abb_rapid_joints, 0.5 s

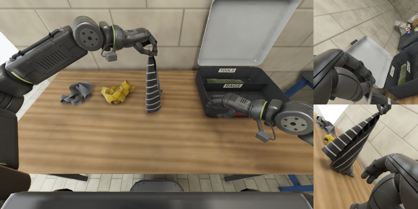R joints 114 102 -123 141 90 -26 -12, 389 -228 182, 31 30 -90, 64 64 43, 44, tips 13 11 104, 20 68 105, 5 68 105, -8 34 56, -18 33 50. L joints 85 46 -69 108 95 -37 -2, 529 13 334, 25 -51 -83, -37 74 -56, 0, tips 13 -41 101, 20 -45 104, 5 -42 103, -9 -36 47, -18 -35 43. Torso joints 706. Base. Head 0 52. Camera 128 -1 549, 61 0 -79, 0 -100 0
T_ROB_R: MoveAbsJ [114.5,102.4,-122.9,140.7,89.6,-26.2,-11.7], vmax, fine, tool0;
T_ROB_R: g_MoveTo 44.4;
T_ROB_R: Set_thumb [12.5,10.9,104.2];
T_ROB_R: Set_index [19.8,68.1,105.3];
T_ROB_R: Set_middle [5.1,67.6,104.9];
T_ROB_R: Set_ring [-8.1,33.5,55.7];
T_ROB_R: Set_little [-17.6,32.6,49.8];
T_ROB_L: MoveAbsJ [84.8,45.8,-68.6,108.3,94.5,-36.6,-2.4], vmax, fine, tool0;
T_ROB_L: g_MoveTo 0.0;
T_ROB_L: Set_thumb [13.5,-41.3,101.0];
T_ROB_L: Set_index [20.4,-44.7,104.3];
T_ROB_L: Set_middle [4.6,-42.2,103.0];
T_ROB_L: Set_ring [-8.8,-35.8,47.0];
T_ROB_L: Set_little [-18.3,-35.0,42.7];
Set_torso [706.3];
Set_base [0.0,0.0,0.0];
Set_head [0.0,52.0];

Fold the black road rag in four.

T_ROB_R: MoveAbsJ [114.6,102.5,-122.7,140.7,89.7,-26.5,-11.5], vmax, fine, tool0;
T_ROB_R: g_MoveTo 44.3;
T_ROB_R: Set_thumb [12.7,10.7,104.2];
T_ROB_R: Set_index [19.8,67.9,105.3];
T_ROB_R: Set_middle [5.1,67.5,104.9];
T_ROB_R: Set_ring [-8.2,33.4,56.2];
T_ROB_R: Set_little [-18.0,33.2,49.4];
T_ROB_L: MoveAbsJ [87.0,52.3,-61.5,115.7,99.9,-33.9,0.3], vmax, fine, tool0;
T_ROB_L: Set_thumb [14.7,-52.4,95.4];
T_ROB_L: Set_index [17.8,-36.3,100.6];
T_ROB_L: Set_middle [4.3,-37.1,100.2];
T_ROB_L: Set_ring [-8.5,-35.6,47.2];
T_ROB_L: Set_little [-17.9,-35.0,42.6];
Set_torso [704.7];
